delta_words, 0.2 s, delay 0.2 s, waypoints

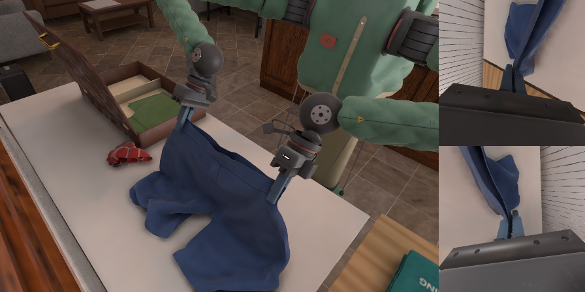R -108 488 623, -39 85 -36, -62 -53 -58, 5. L 130 487 369, -39 85 -37, 61 53 58, 3. Base. Camera 736, 1 67 74, 100 -1 0

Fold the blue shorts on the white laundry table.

R right 41 down 56 away 38 tipnear 2 tipleft 2 open 2 L right 42 down 57 away 39 tipnear 2 tipleft 2 close 3 B500500500
